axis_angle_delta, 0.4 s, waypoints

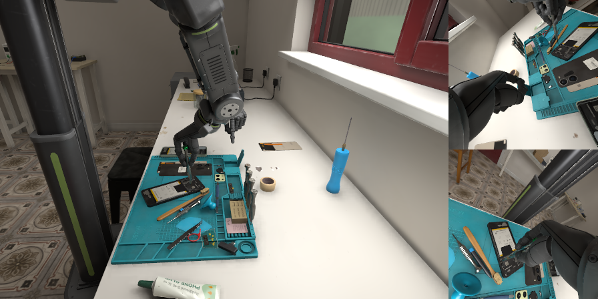R 255 -295 854, 1 1 -100, -77 64 0, 3, tips 12 31 104, 20 45 106, 5 47 105, -8 35 52, -18 34 47. L 421 -119 842, -6 0 -100, -13 99 1, 0, tips 28 -65 79, 24 -89 104, 5 -33 54, -8 -32 49, -18 -31 46. Base. Camera 190 -866 1180, 24 86 -45, 96 -26 2

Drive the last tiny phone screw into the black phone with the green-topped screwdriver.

right position: 0.3 0.1 0.0; rotation: -0.01 0.00 1.00 47.0; gripper: 0.0; thumb: 0.1 0.3 -0.1; index: 0.0 -0.2 -0.1; middle: 0.0 -0.1 0.0; ring: 0.0 0.0 0.0; little: 0.0 0.0 0.0
left position: 0.0 0.0 0.0; rotation: -0.98 0.19 0.00 0.1; thumb: 0.0 0.0 0.0; index: 0.0 -0.3 -0.2; middle: 0.0 0.0 0.0; ring: 0.0 0.0 0.0; little: 0.0 0.0 0.0
base: 0.0 0.0 0.0
